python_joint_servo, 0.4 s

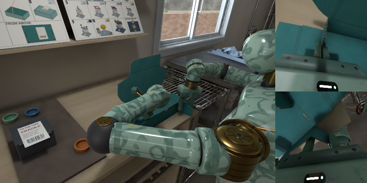R joints 98 30 -74 121 -131 121 77, 425 -72 43, 0 11 -99, -47 -88 -10, 46. L joints 105 45 -93 127 83 -102 118, 546 162 26, 60 2 -80, 2 -100 -1, 2. Torso joints 194. Base. Camera 56 618 521, 64 -61 -47, -67 -74 5
right.servo_j([1.711, 0.526, -1.292, 2.116, -2.282, 2.109, 1.339])
right.gripper.move(0.046)
left.servo_j([1.834, 0.779, -1.624, 2.223, 1.450, -1.786, 2.064])
left.gripper.move(0.002)
torso.move(0.194)
base.move(0.000, 0.000, 0.000)

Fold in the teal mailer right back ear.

right.servo_j([1.716, 0.525, -1.289, 2.109, -2.273, 2.107, 1.340])
right.gripper.move(0.059)
left.servo_j([1.818, 0.779, -1.630, 2.210, 1.450, -1.767, 2.041])
left.gripper.move(0.000)
